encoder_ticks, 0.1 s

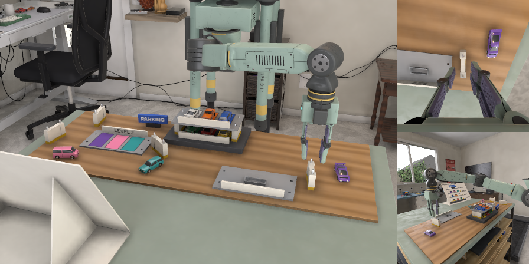R joints 1 107 -88 73 -75 97 -113, 707 361 100, 1 0 -100, -11 99 0, 32. Torso joints 619. Base. Camera 1725 356 646, -86 -26 -45, -28 96 -1
2059,3262,1052,2877,1195,3152,761,32,619,0,0,2048

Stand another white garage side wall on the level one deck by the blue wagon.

2062,3249,1044,2889,1186,3137,766,32,619,0,0,2048
